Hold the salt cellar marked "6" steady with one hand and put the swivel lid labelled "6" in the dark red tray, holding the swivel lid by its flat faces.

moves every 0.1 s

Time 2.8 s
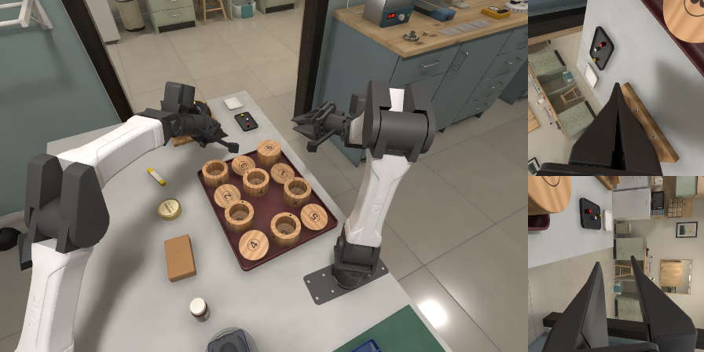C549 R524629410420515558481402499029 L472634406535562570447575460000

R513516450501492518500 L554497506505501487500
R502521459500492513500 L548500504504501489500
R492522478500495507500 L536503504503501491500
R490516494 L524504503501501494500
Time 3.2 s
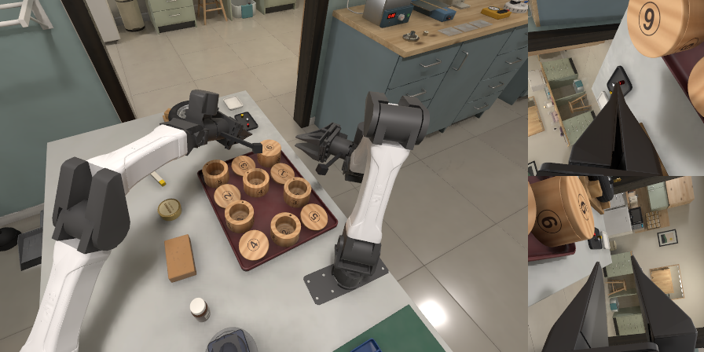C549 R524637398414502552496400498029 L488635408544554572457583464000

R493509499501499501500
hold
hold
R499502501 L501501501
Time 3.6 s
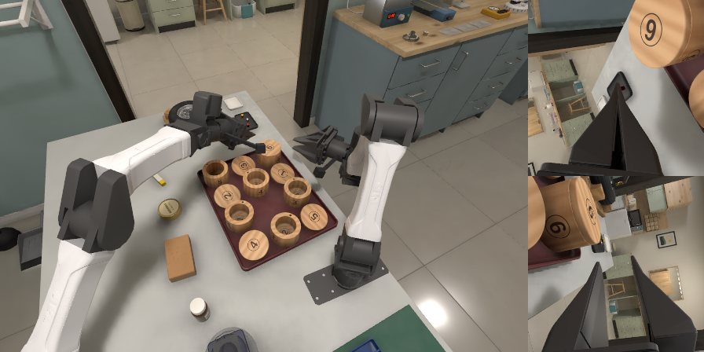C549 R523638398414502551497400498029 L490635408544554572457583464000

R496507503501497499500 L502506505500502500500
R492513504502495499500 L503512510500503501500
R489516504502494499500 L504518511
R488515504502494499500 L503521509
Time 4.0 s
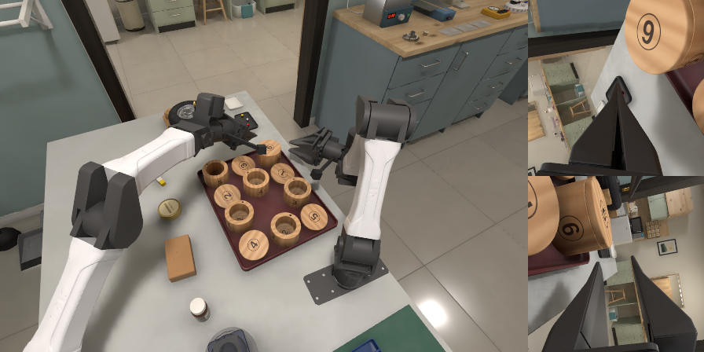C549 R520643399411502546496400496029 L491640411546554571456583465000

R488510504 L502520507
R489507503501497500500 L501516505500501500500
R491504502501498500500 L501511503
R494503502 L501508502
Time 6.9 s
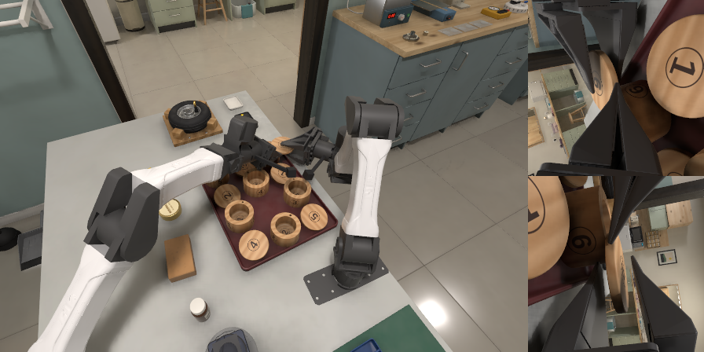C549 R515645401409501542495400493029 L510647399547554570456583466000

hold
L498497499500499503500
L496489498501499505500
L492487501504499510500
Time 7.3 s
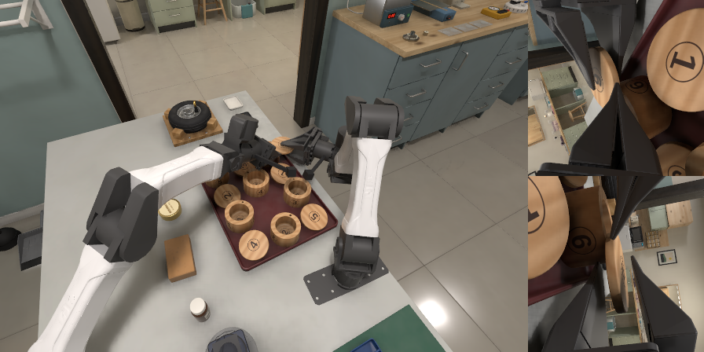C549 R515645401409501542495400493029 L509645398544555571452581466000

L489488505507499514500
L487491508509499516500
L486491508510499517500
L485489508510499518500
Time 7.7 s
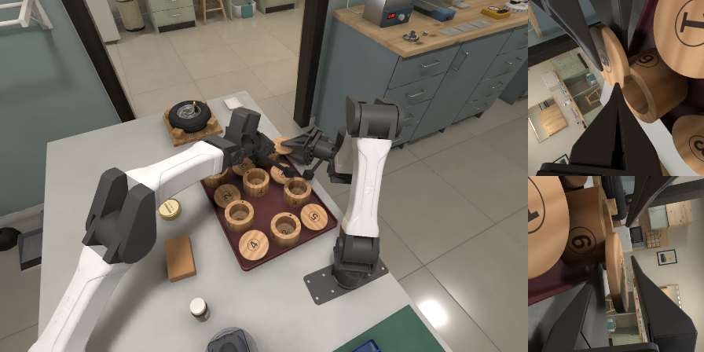C549 R515645401409501542495400493029 L505642401532555577437573474000

L485488508509499518500
L484488507508499519500
L484489507507499519500
L483494505506498519500
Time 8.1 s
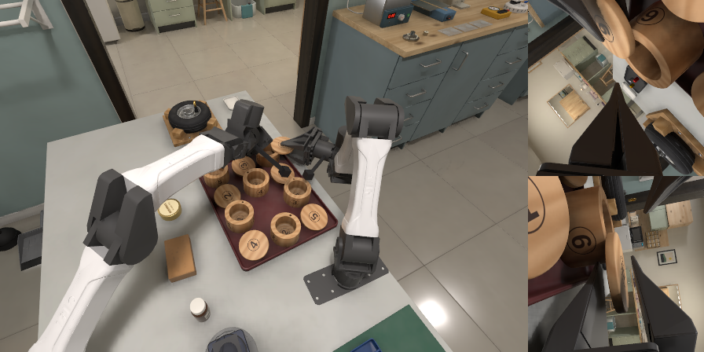C549 R515645401409501542495400493029 L499638404518552583422559480000

L483500505505498520500
L482508503503499520500
L481513502501499520500
L484515501500499518500
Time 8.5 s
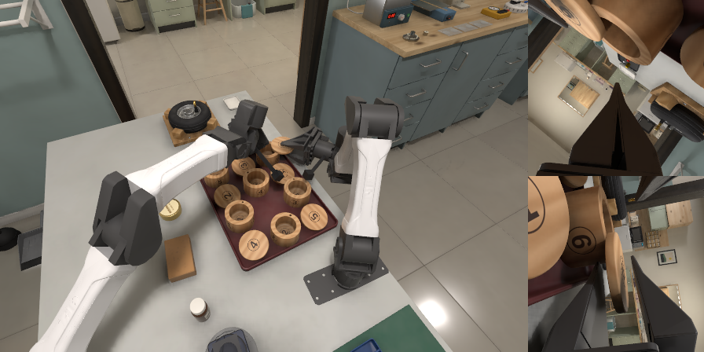C549 R515645401409501542495400493029 L493640405504552586410539480000

L487515501499499514500
L492511500499499509500
hold
hold
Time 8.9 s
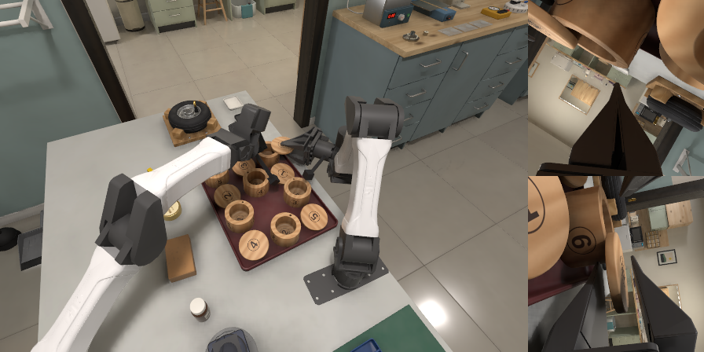C549 R515645401409501542495400493029 L490643405498552585407530479000

L499502500
L499502500500500501529
L500503500500499502500
L500504500500497502500
R501500501 L501506500501498504500
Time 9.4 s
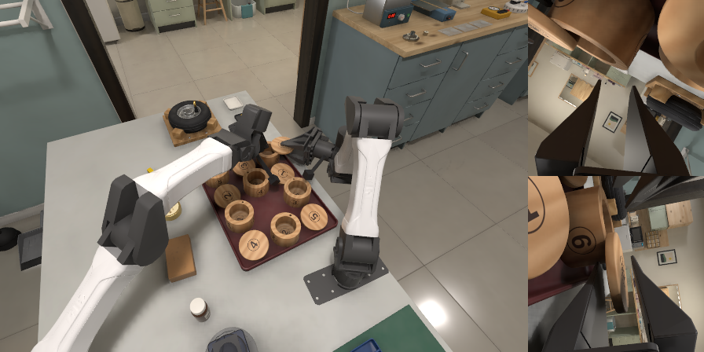C549 R515645401409501542495400493029 L490644405496552585407529478029

R503500501 L503508501501501505500
R506500501 L505511501501503505500
R510499501 L505511502502503505500
R511499500 L505512501
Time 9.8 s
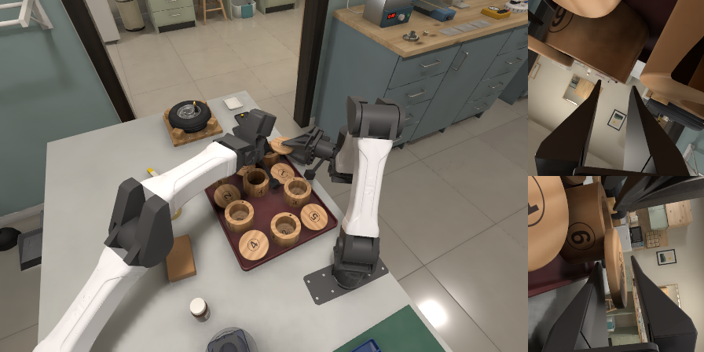C549 R517645401410502543495400493029 L492647406495551586405524480029

R510500500499500500500 L504512501501503502500
R507500499 L503509501500503501500
hold
hold
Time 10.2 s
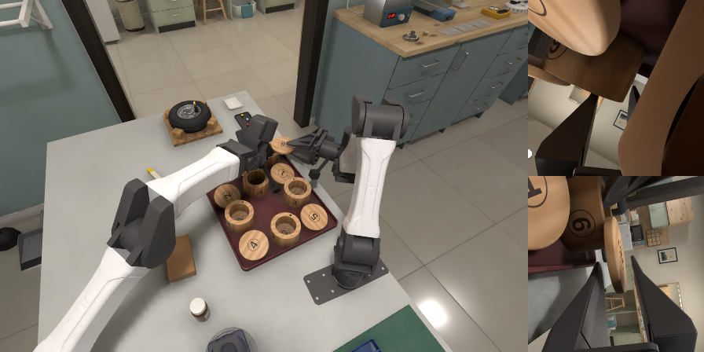C549 R519645401410502543495400494029 L493650406496550586404522483029

hold
L501500500500500500497
L501500500500500500496
hold
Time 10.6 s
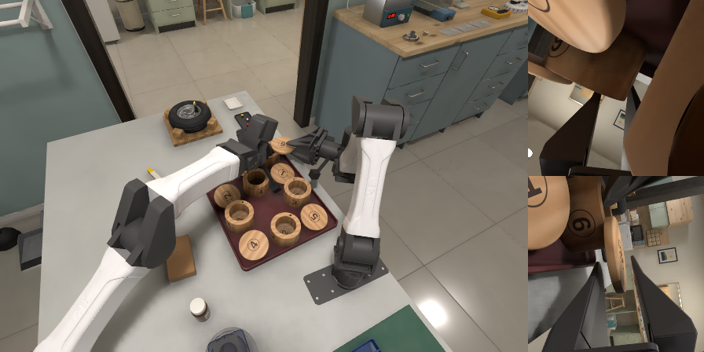C549 R519645401410502543495400494029 L493650406497550587404522483025

L500502500500500500497
hold
L500502500500500501497
hold
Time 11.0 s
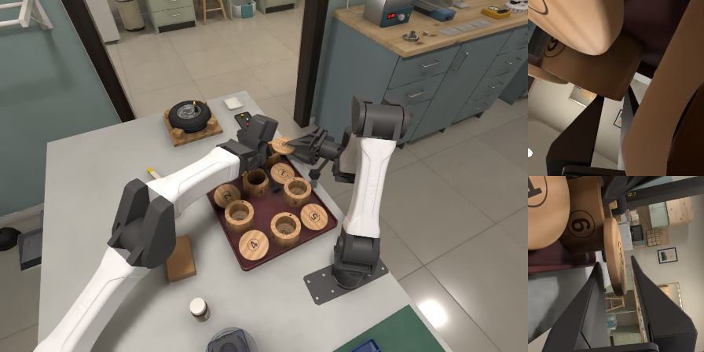C549 R519645401410502543495400494029 L493650406496550587404522483019

L500501500500500500497
hold
hold
hold
L499502499499500501497
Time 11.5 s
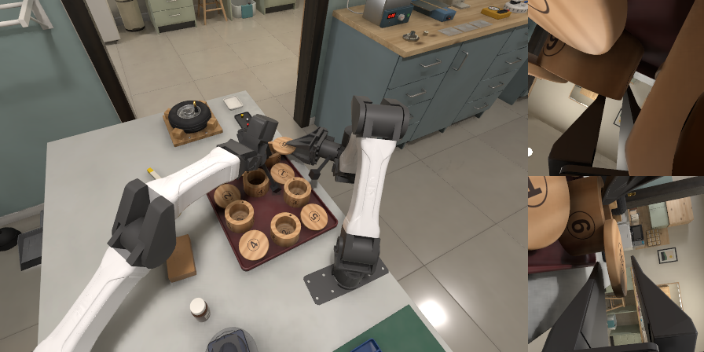C549 R519645401410502543495400494029 L493650406496549587404523483017

L499502499499500501496
L500502499499501500508
hold
hold
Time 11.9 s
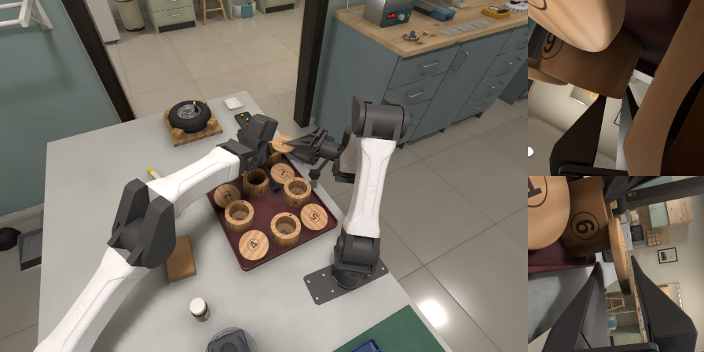C549 R520645401410502543495400494029 L493649406496549587404522483016

hold
R500496499502499500471
R500494499504499499500
hold
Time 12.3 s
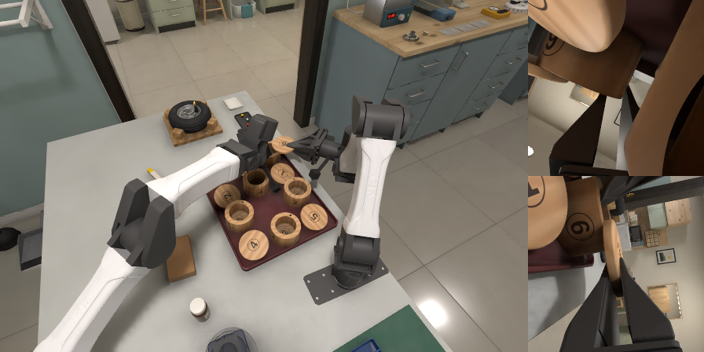C549 R519644401410501543495400492007 L493649406496549587404522483016

hold
hold
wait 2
R499497499
R499496499
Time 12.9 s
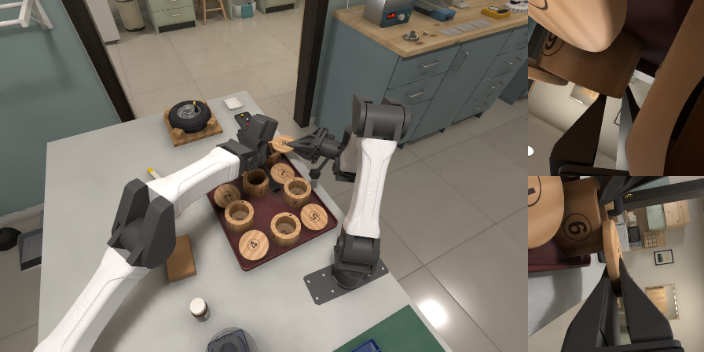C549 R519643401410501543494401491007 L493649406496549587404522483016

R500495499
R500495499
R499495499
R500495499
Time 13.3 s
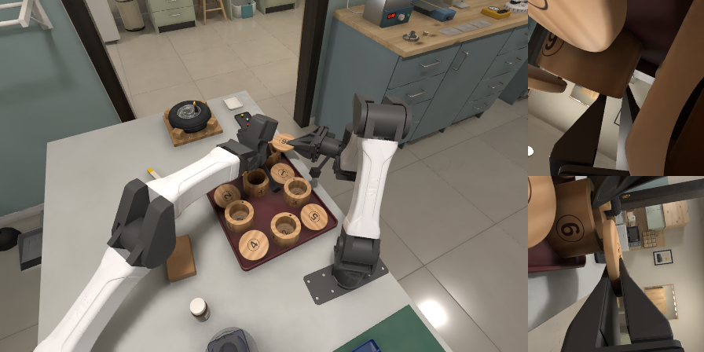C549 R519642401410501543494401491007 L493649406496549587404522483016

hold
hold
hold
R500497500500500499500
R500494500500501499500
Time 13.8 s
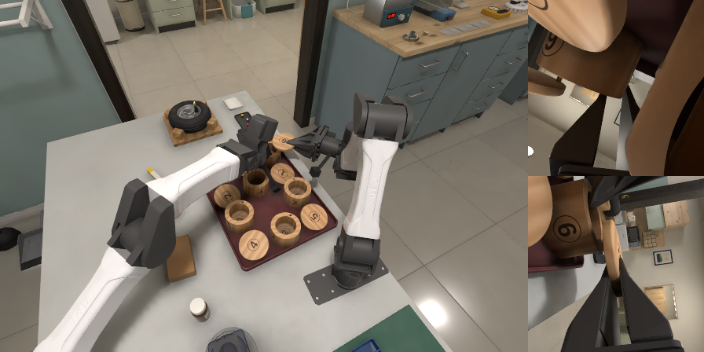C549 R519641401410502543494401491007 L493649406496549587404522483016

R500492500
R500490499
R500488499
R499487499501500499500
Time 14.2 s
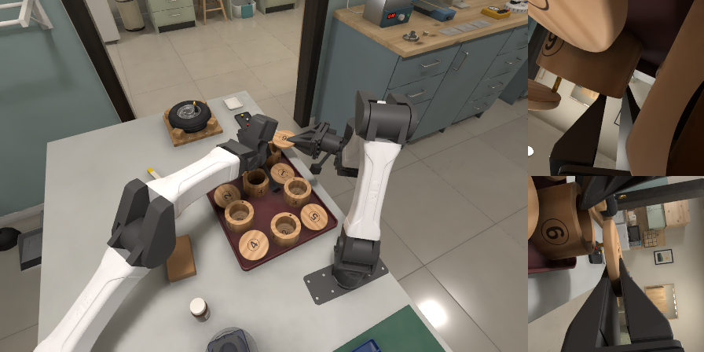C549 R519637401410502543493401491007 L493649406496549587404522483016

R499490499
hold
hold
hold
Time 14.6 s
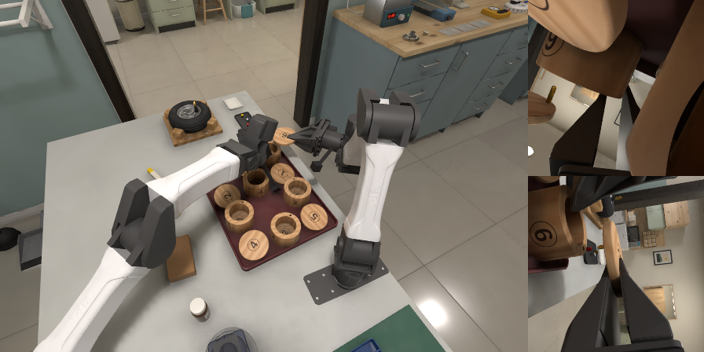C549 R519635401410502543493401490007 L493649406496549587404522483016

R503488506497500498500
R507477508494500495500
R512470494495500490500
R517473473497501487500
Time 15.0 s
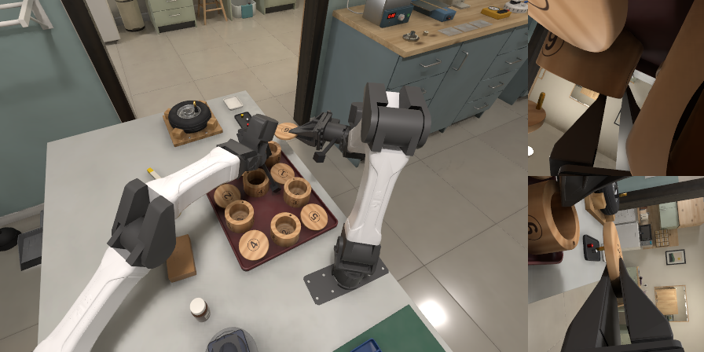C549 R522629402411511544486401495007 L493649406496549587404522483016

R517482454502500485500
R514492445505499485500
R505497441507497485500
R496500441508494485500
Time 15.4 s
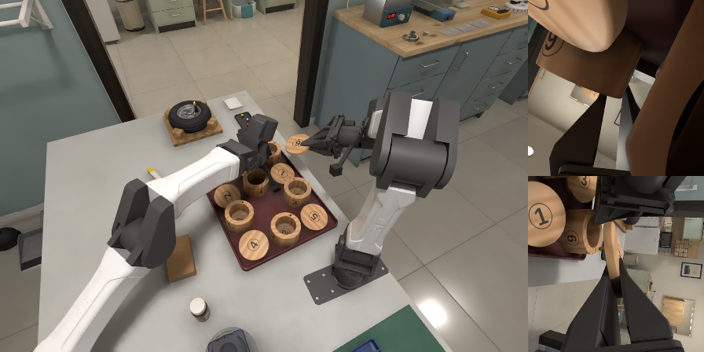C549 R527625384414526544467406491007 L493649406496549587404522483016

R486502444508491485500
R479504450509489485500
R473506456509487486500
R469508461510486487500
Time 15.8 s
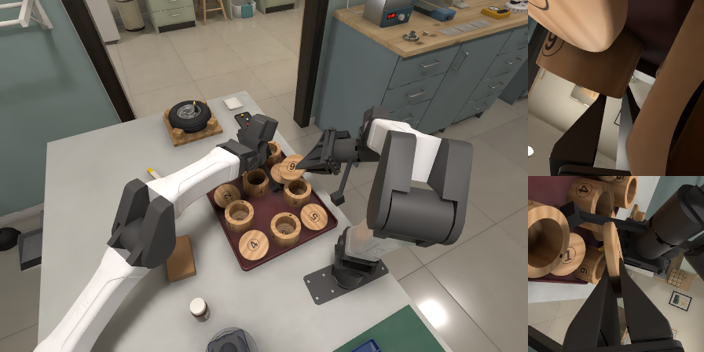C549 R520626365415538536452416475007 L493649406496549587404522483016

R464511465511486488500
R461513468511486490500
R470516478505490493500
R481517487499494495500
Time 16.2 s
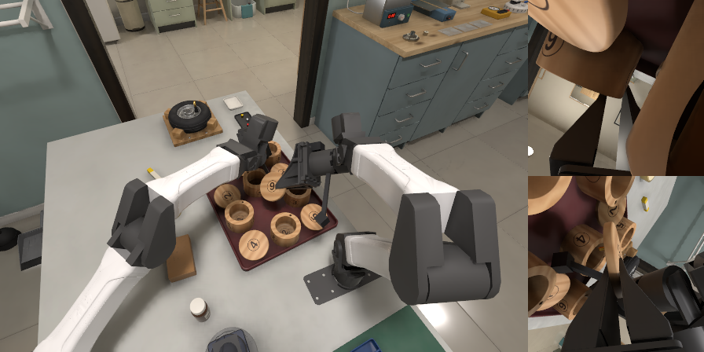C549 R508629354414544528448426458007 L493649406496549587404522483016

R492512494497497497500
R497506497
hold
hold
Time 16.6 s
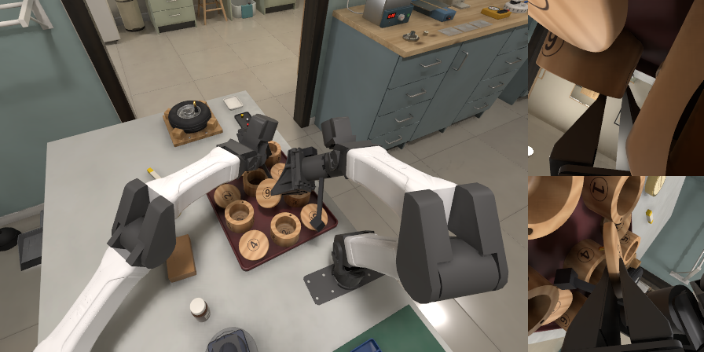C549 R504633352415547523448426458007 L493649406496549587404522483016

R499508500500500499500
R498516499
R497522500
R496524501500500500500
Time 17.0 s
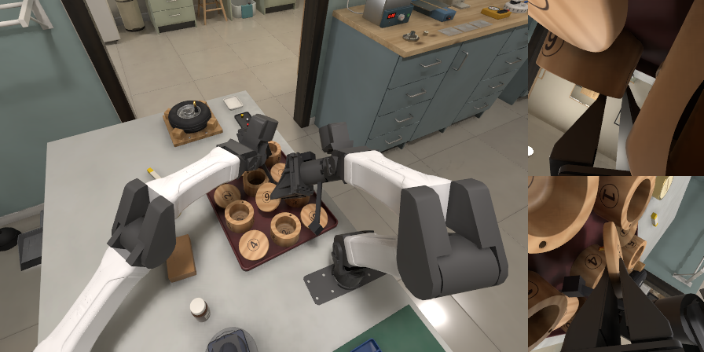C549 R504638351415548523447426458007 L493649406496549587404522483016

R496522502
R497518502
R498512502
R498508501
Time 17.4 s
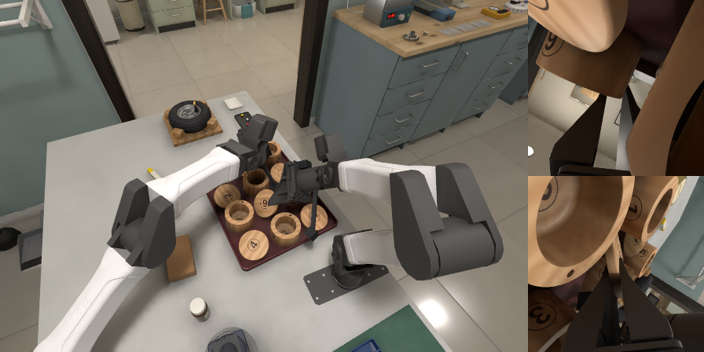C549 R503645351415548522447426458007 L493649406496549587404522483016

R499504501
hold
hold
hold
R502500504503501497515
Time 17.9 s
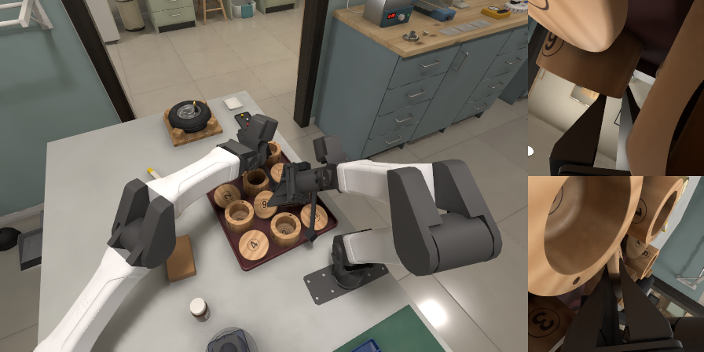C549 R502646351415548522447426458007 L493649406496549587404522483016

R505499507506501493500
R509498508508501490500
R510498508508501488500
R511499507507501487500
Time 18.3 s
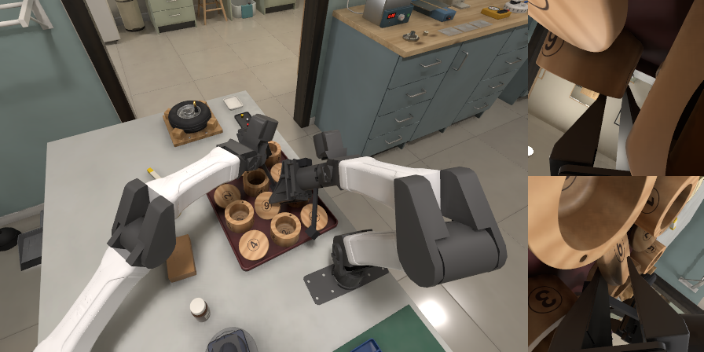C549 R505645354421554528440436453022 L493649406496549587404522483016

R512498507507501487500
R513496502505501491500
R513491498
R512481495
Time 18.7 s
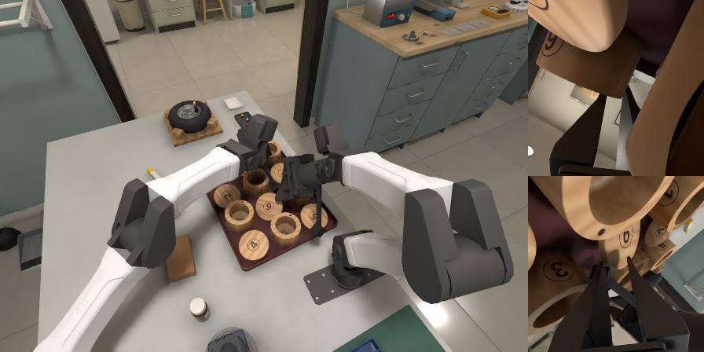C549 R509643356428561533432446450022 L493649406496549587404522483016

R511472495
R507477495
R503488497
hold
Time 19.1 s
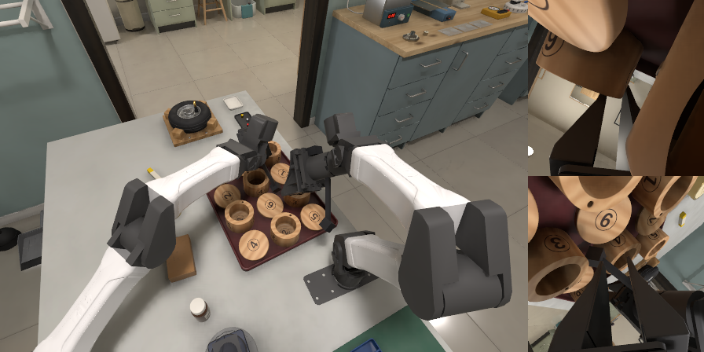C549 R512636354428561533432447450022 L493649406496549587404522484016

hold
hold
hold
hold
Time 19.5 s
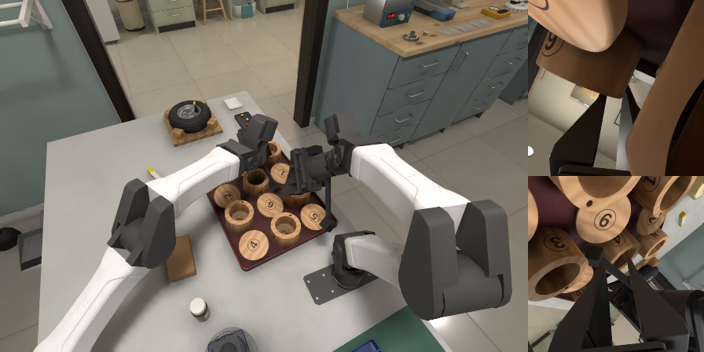C549 R512636355428561533431447450022 L493649406496549587404522484016

hold
hold
hold
hold
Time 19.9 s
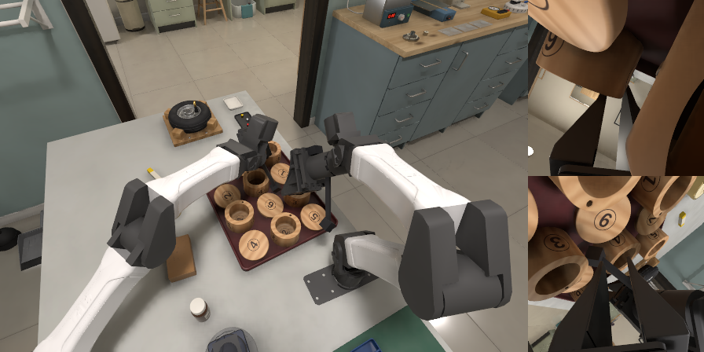C549 R512636355428561533431447450022 L493649406496549587404522484016

hold
hold
hold
hold
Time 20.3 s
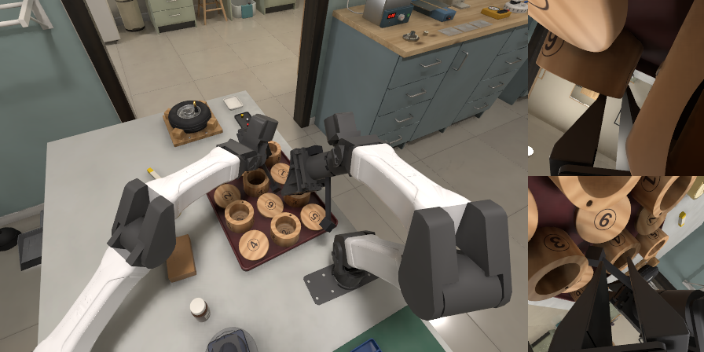C549 R512636355428561533431447450022 L493649406496549587404522484016

hold
hold
hold
hold
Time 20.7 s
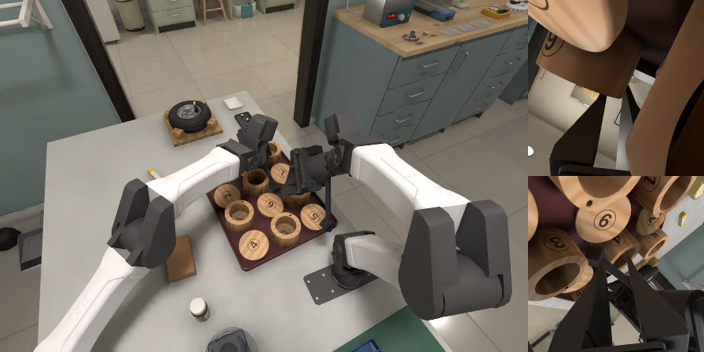C549 R512636355428561533431447450022 L493649406496549587404522484016

hold
hold
hold
hold
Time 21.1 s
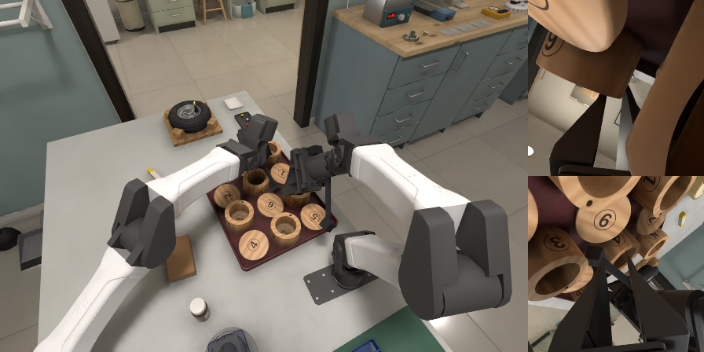C549 R512636355428561533431447450022 L493649406496549587404522484016

hold
hold
hold
hold
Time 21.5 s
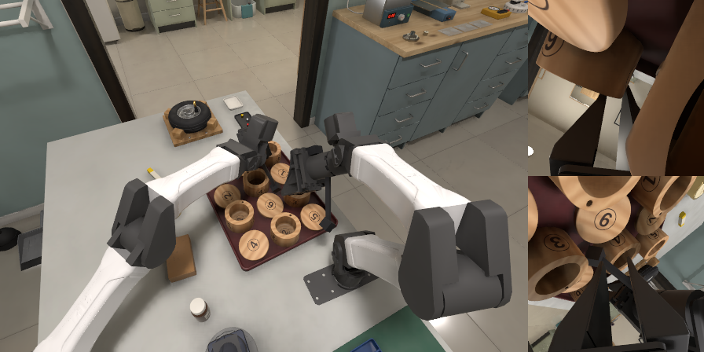C549 R512636355428561533431447450022 L493649406496549587404522484016

hold
hold
hold
hold
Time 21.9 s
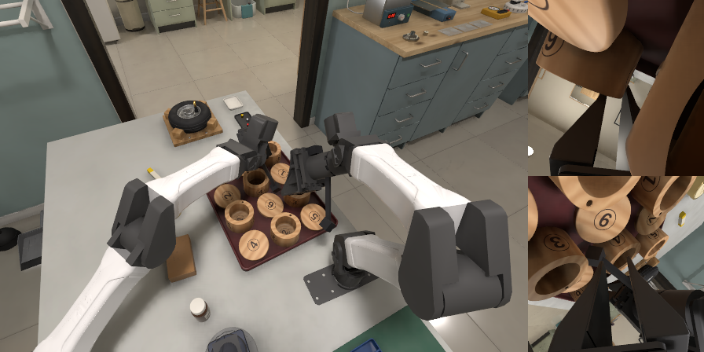C549 R512636355428561533431447450022 L493649406496549587404522484016

hold
hold
hold
hold
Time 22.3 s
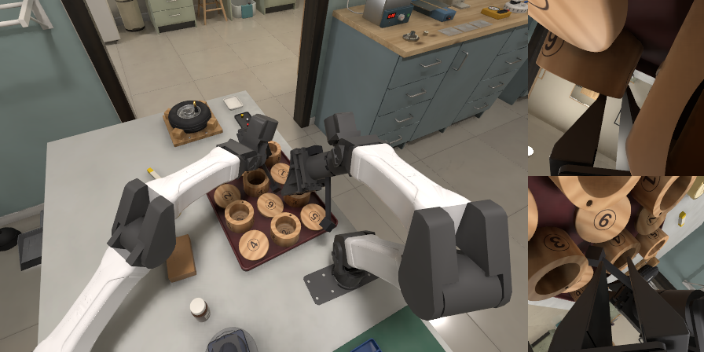C549 R512636355428561533431447450022 L493649406496549587404522484016

hold
hold
hold
hold
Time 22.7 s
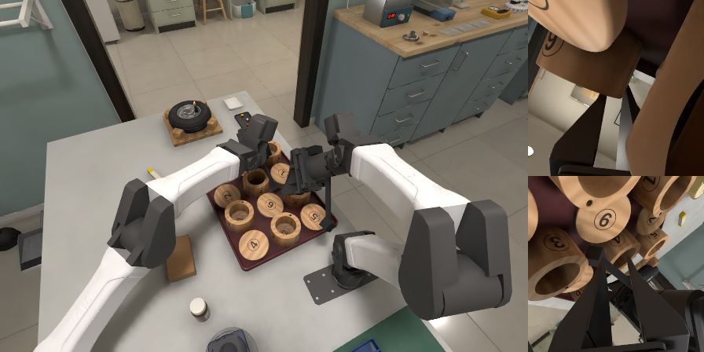C549 R512636355428561533431447450022 L493649406496549587404522484016

R502493500501499500523 L501500499499500500514
R504487502 L501496501500500500500
R508481504 L499494501500499499500
R511478506500500500500 L497493499
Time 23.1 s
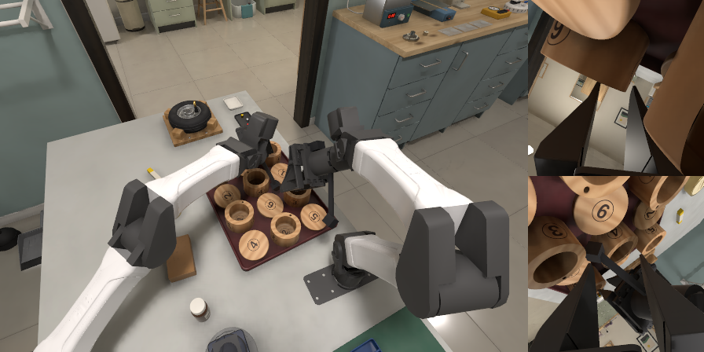C549 R514632356428561534431448449045 L493648407496549587404523483030

R513477508 L496491498498499498500
R515477509 L496485497498499496500
R517478510500500500500 L494478496497499494500
R518479510500501500500 L492475493497498495500
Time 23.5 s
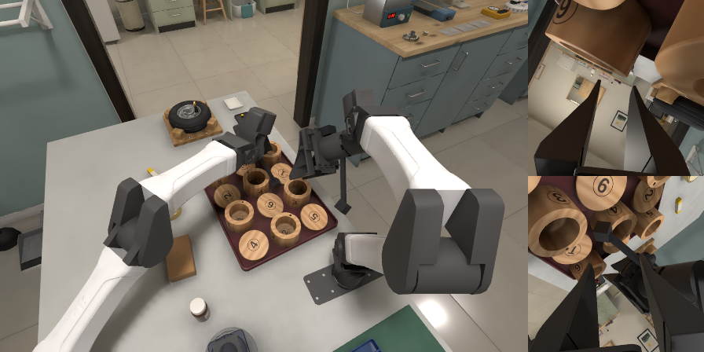C549 R520624359429562534431448449045 L491643406497551586405526482030

R519481510 L491470489498498497500
R519482510500501501500 L490465485
R516486509 L488465479500500499500
R512490506501500502500 L485467473501500499500
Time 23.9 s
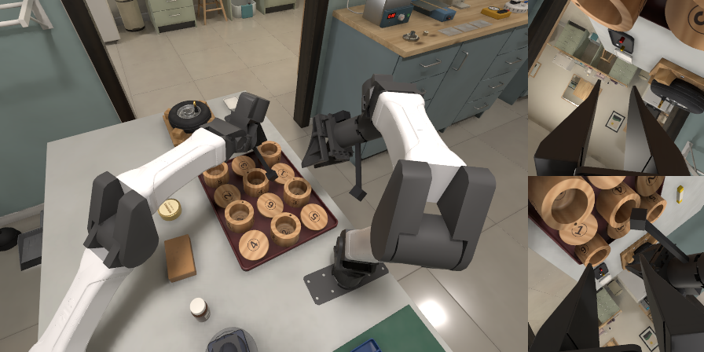C549 R526618363430562535430449450045 L488633402498552585406529480030

R507494503 L480474467
L478479463500499500500
L480486465
R499499500 L484490472
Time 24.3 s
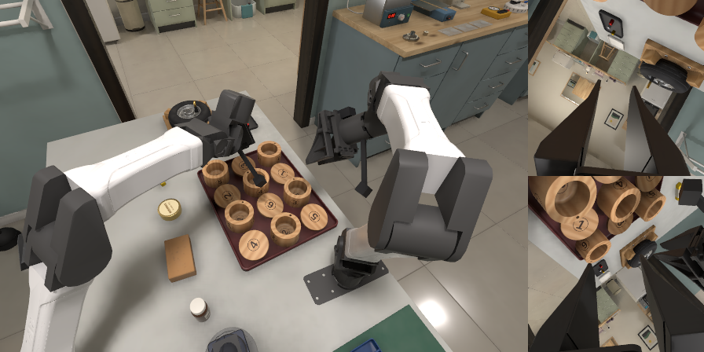C549 R529616364429561536430449450045 L480624388497552585406528480030

L490494483
hold
hold
hold
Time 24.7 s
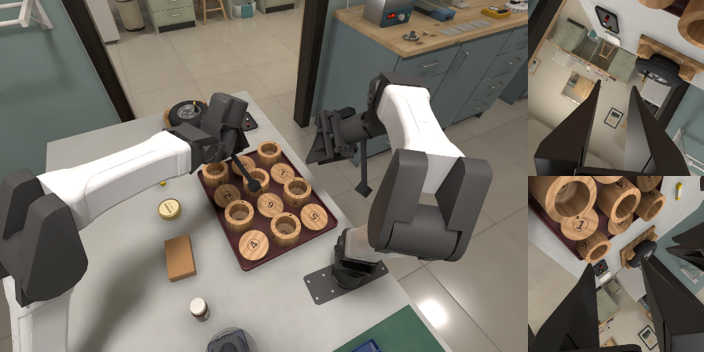C549 R529616364429561536430448450045 L478623384497552585406528480030

hold
hold
hold
hold
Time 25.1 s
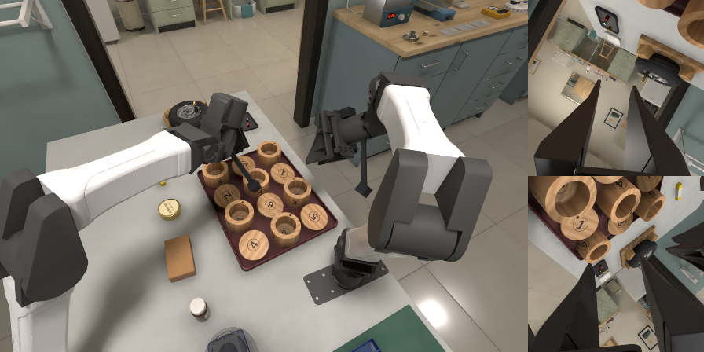C549 R529616364429561536430448450045 L478623384497552585406528480030

hold
hold
hold
hold
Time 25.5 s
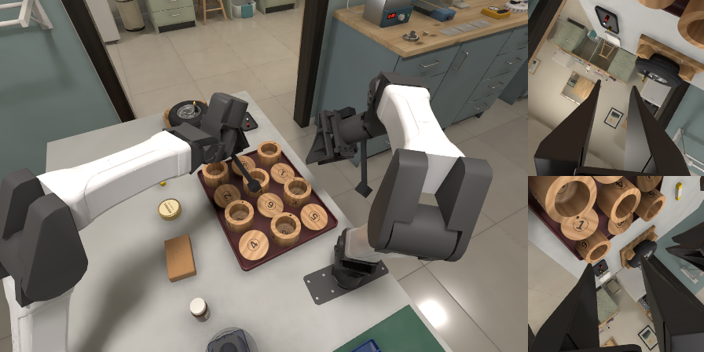C549 R529616364429561536430448450045 L478623384497552585406528480030

done
